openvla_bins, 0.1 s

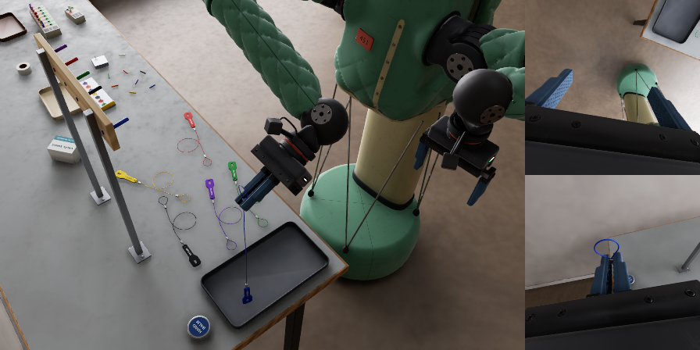R -33 49 920, -71 71 2, -60 -61 51, 5. L 349 10 950, 0 64 77, -68 -56 47, 110. Camera 1967, 0 -64 -77

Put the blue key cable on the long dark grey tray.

131 126 135 130 130 128 0 128 128 128 128 128 128 255
